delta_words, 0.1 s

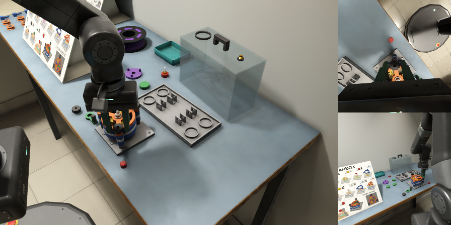R -130 482 472, 0 100 0, -100 0 -7, 32. Base. Camera 567, -1 68 73, 100 1 0

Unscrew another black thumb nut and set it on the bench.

R right 0 cw 28 B500500500
